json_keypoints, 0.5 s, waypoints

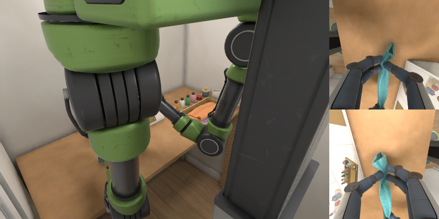R 499 -94 126, -1 -1 -100, -100 2 1, 2, tips 0 -9 141, 12 11 145, -12 10 145. L 500 84 126, -1 0 -100, 100 0 -1, 0, tips 0 7 141, 12 -10 145, -12 -9 145. Base. Camera -173 357 677, 63 -60 -50, -69 -72 -2
{"right": {"points": [499.4, -93.5, 246.1, 509.6, -94.4, 126.0, 487.9, -94.0, 126.2], "thumb": [0.0, -8.5, 141.2], "index": [11.5, 10.9, 145.0], "middle": [-11.5, 9.7, 144.6]}, "left": {"points": [501.0, 84.0, 245.5, 509.6, 84.1, 125.4, 489.6, 84.1, 125.6], "thumb": [0.0, 7.3, 141.4], "index": [11.5, -10.0, 145.1], "middle": [-11.5, -9.5, 145.1]}, "base": [0.0, 0.0, 0.000]}

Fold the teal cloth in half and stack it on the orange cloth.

{"right": {"points": [510.1, -107.6, 260.1, 520.3, -108.4, 140.1, 500.3, -107.8, 140.1], "thumb": [0.0, 6.7, 133.6], "index": [11.5, -4.8, 138.2], "middle": [-11.5, -4.5, 138.2]}, "left": {"points": [514.0, 68.6, 261.5, 522.6, 68.8, 141.4, 502.6, 68.8, 141.6], "thumb": [0.0, -7.8, 133.6], "index": [11.5, 6.8, 137.1], "middle": [-11.5, 7.4, 137.1]}, "base": [0.0, 0.5, 0.000]}
